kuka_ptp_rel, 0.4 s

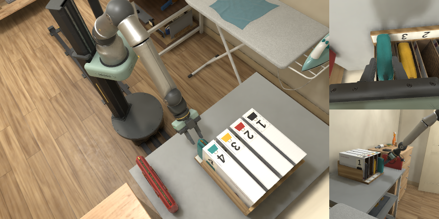R joints 31 39 -3 103 -6 -1 8, 587 -366 127, 51 -36 -78, 58 82 0, 34. Torso joints 545. Base. Camera 714 -774 1142, -26 44 -86, 95 29 -13

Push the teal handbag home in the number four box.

PTP_REL {A1 0.43, A2 1.51, A3 0.46, A4 -3.17, A5 -0.06, A6 1.66, A7 -0.11}
